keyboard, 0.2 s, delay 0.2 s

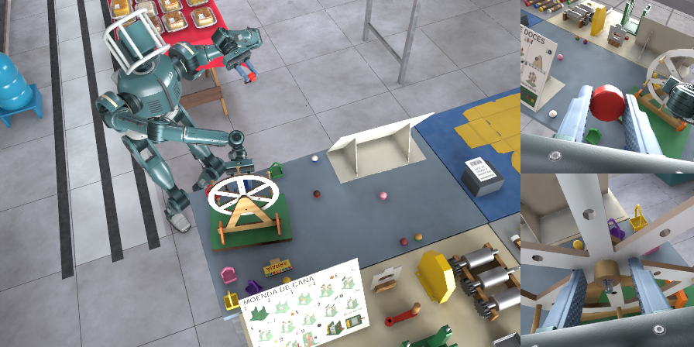R -191 1379 973, 10 49 -86, -99 -1 -12, 46. L -141 1153 1378, 56 42 -71, -78 0 -62, 32. Base. Camera 1631, -7 79 61, 100 9 0

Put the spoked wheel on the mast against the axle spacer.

R> a2 r11 w20 L> x32
